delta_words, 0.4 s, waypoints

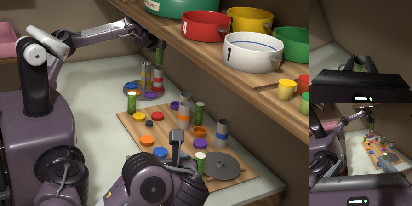R 30 500 621, -21 36 91, 98 0 22, 110. L 59 584 1568, 38 42 82, 91 0 -42, 35. Base. Camera 827, 3 50 87, 100 -5 0

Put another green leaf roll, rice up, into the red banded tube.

R right 0 tipaway 0 L left 1 down 57 away 1 ccw 1 close 1 B500500500
